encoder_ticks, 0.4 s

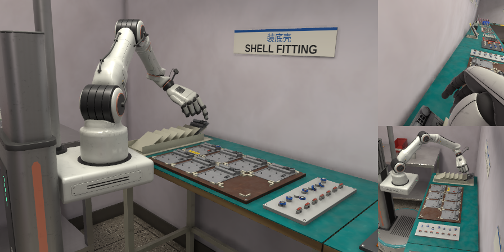R joints -44 45 76 -76 86 131, 691 337 118, 48 4 -88, 18 -98 6, 73, tips 21 2 177, 21 130 178, 9 62 105, -14 57 94, -30 56 84. Torso joints 484. Base. Camera -341 -998 456, 58 78 -23, 81 -59 2
1544,2554,2917,1179,3021,3539,73,21,2,177,21,130,178,9,62,105,-14,57,94,-30,56,84,484,0,0,2048

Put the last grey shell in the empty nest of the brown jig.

1537,2601,2879,1173,3007,3565,72,21,2,177,21,131,178,9,62,106,-14,57,94,-30,56,84,484,0,0,2048
